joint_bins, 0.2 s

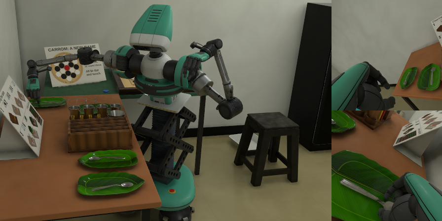R joints 112 96 -107 56 134 -82 -87, 374 -649 23, -6 8 -100, 74 67 1, 11, tips 14 28 125, 15 65 126, 6 44 74, -10 40 66, -21 39 59. L joints 39 59 50 140 86 -105 24, 370 330 350, 47 -9 -88, -87 14 -48, 8, tips 15 -30 125, 15 -63 126, 7 -44 74, -10 -40 66, -21 -39 59. Torso joints 133. Base. Camera 1864 1038 816, -82 -45 -36, -49 87 4

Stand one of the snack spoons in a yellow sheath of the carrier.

126 126 125 126 132 131 125 30 128 128 128 128 128 128 128 128 128 128 128 128 128 128 128 128 128 128 128 128 128 128 23 128 128 128 128 128 128 128 128 128 128 128 128 128 128 128 128 128 128 128
